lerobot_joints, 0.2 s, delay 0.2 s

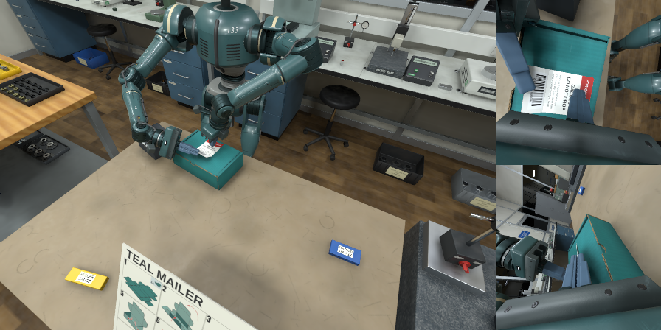R joints 60 23 -74 66 -40 53 -30, 522 50 104, -9 96 -27, 55 -18 -82, 0. L joints 107 30 -125 97 -58 53 -60, 446 85 94, -12 -30 -95, -94 33 1, 0. Torso joints 435. Base. Camera 1072 399 719, -65 -17 -74, -29 96 3
{"right_j1.pos": 60.2, "right_j2.pos": 22.7, "right_j3.pos": -74.1, "right_j4.pos": 65.9, "right_j5.pos": -39.8, "right_j6.pos": 53.4, "right_j7.pos": -30.5, "right_grip.pos": 0, "left_j1.pos": 107.2, "left_j2.pos": 29.9, "left_j3.pos": -124.7, "left_j4.pos": 97.2, "left_j5.pos": -58.5, "left_j6.pos": 52.8, "left_j7.pos": -59.6, "left_grip.pos": 0, "t1.pos": 435.3, "forward.pos": 0.0, "left.pos": 0.0, "turn_left.pos": 0.0}

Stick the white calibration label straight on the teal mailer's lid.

{"right_j1.pos": 60.5, "right_j2.pos": 22.6, "right_j3.pos": -74.3, "right_j4.pos": 65.5, "right_j5.pos": -39.9, "right_j6.pos": 53.7, "right_j7.pos": -30.1, "right_grip.pos": 14, "left_j1.pos": 106.1, "left_j2.pos": 29.5, "left_j3.pos": -124.8, "left_j4.pos": 96.6, "left_j5.pos": -58.7, "left_j6.pos": 52.0, "left_j7.pos": -59.9, "left_grip.pos": 0, "t1.pos": 434.5, "forward.pos": 0.0, "left.pos": 0.0, "turn_left.pos": 0.0}
